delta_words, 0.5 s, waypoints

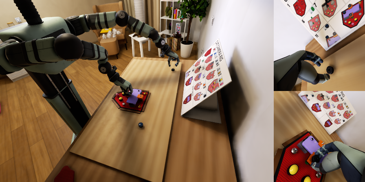R -120 522 580, -1 100 0, 94 1 -35, 19, tips 12 24 105, 20 56 105, 5 54 105, -8 36 48. L 216 526 854, 0 100 0, -100 0 -2, 34, tips 12 -16 105, 20 -63 105, 6 -62 106, -8 -34 55. Base. Camera 590, -8 66 75, 99 11 0

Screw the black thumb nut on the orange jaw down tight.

R up 2 ccw 46 open 5t500497500i501504500m500504500r500500499 L right 0 close 1t500500500i500500500m500500500r500500500
